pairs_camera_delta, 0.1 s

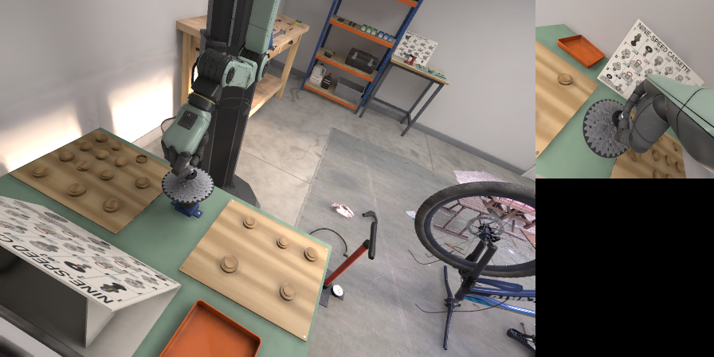R -209 -20 645, -26 69 68, -36 58 -73, 5, tips 22 38 128, 25 70 131, 8 54 76, -13 52 67. Base. Camera 637, 26 -68 -68

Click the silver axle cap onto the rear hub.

position x=-1 y=+1 z=+0 rotation rx=+0.1 ry=+0.0 rz=+0.0 grip=-5 thumb thumb_x=+1 thumb_y=+8 thumb_z=-3 index index_x=+2 index_y=-10 index_z=-4 middle middle_x=+0 middle_y=+0 middle_z=+0 ring ring_x=+0 ring_y=+0 ring_z=+0 | base forward=+0 left=+0 turn_left=+0.0
